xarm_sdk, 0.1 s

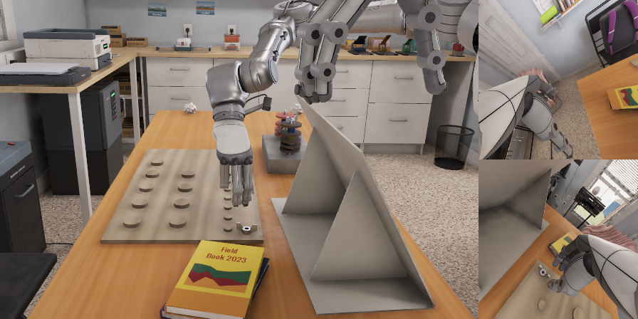R 628 -146 86, -1 0 -100, 18 98 0, 27, tips 15 29 134, 25 72 135, 6 72 135, -11 43 71. L 638 285 388, 0 0 -100, -100 0 0, 104, tips 9 10 133, 25 -112 135, 6 -113 135, -11 -113 131. Base. Camera 864 626 453, -27 -90 -34, -96 28 2
right.set_servo_cartesian([628.4, -146.3, 86.2, -179.7, -0.5, 169.7])
right.set_gripper_position(218)
right.move_thumb(15.1, 29.5, 134.4)
right.move_index(25.4, 72.2, 135.4)
right.move_middle(6.4, 72.3, 135.2)
right.move_ring(-10.7, 43.3, 71.2)
left.set_servo_cartesian([638.2, 285.2, 387.7, 179.9, 0.0, -90.0])
left.set_gripper_position(850)
left.move_thumb(8.8, 10.0, 133.1)
left.move_index(24.9, -112.4, 134.8)
left.move_middle(6.5, -112.6, 135.3)
left.move_ring(-11.3, -113.3, 131.3)
base.move(0.0, 0.0, 0.0)

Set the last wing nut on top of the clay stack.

right.set_servo_cartesian([629.7, -137.8, 68.3, -180.0, -0.1, 169.6])
right.set_gripper_position(216)
right.move_thumb(15.2, 29.9, 134.5)
right.move_middle(6.4, 72.5, 135.3)
right.move_ring(-10.7, 43.0, 72.0)
left.set_servo_cartesian([638.2, 285.1, 388.0, 179.9, 0.1, -90.0])
